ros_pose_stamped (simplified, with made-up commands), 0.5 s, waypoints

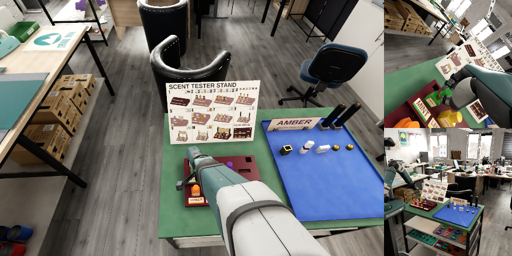R -32 558 131, 5 7 -100, -22 97 6, 10, tips 11 34 123, 22 58 125, 3 60 125. Base. Head 87 53. Camera -56 248 776, 3 61 -80, 100 -5 0
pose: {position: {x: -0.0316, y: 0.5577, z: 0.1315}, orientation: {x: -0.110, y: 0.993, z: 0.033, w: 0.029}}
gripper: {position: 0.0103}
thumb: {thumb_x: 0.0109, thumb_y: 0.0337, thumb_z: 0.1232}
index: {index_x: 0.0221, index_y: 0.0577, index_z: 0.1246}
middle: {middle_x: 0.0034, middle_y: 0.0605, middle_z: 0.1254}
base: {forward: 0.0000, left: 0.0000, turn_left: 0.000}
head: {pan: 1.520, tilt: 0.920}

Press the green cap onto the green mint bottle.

pose: {position: {x: -0.0327, y: 0.5580, z: 0.1243}, orientation: {x: -0.114, y: 0.993, z: 0.033, w: 0.029}}
gripper: {position: 0.0004}
thumb: {thumb_x: 0.0179, thumb_y: 0.0608, thumb_z: 0.1123}
index: {index_x: 0.0202, index_y: 0.0428, index_z: 0.1178}
middle: {middle_x: 0.0041, middle_y: 0.0477, middle_z: 0.1196}
base: {forward: -0.0002, left: 0.0000, turn_left: 0.000}
